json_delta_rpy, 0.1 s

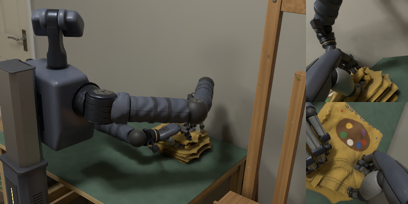R 602 -222 78, 4 -37 -93, -5 93 -37, 47, tips 15 15 124, 21 77 125, 4 78 125, -13 78 122, -28 80 109. L 488 -257 75, 70 -26 -66, -62 24 -75, 28, tips 15 -24 124, 21 -68 125, 4 -66 126, -12 -70 121, -28 -68 109. Base. Camera -672 -1185 858, 66 64 -38, 70 -71 3

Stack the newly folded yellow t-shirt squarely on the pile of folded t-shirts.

{"right": {"position": {"x": -0.4, "y": 0.2, "z": -0.6}}, "left": {"position": {"x": 0.3, "y": -0.6, "z": -1.1}, "grip": 0.19, "thumb": {"thumb_x": 0.0, "thumb_y": -1.6, "thumb_z": 0.0}, "index": {"index_x": 0.0, "index_y": 1.5, "index_z": 0.0}, "middle": {"middle_x": 0.0, "middle_y": 1.8, "middle_z": 0.0}, "ring": {"ring_x": 0.0, "ring_y": 1.2, "ring_z": 0.0}, "little": {"little_x": 0.0, "little_y": 1.4, "little_z": 0.0}}}
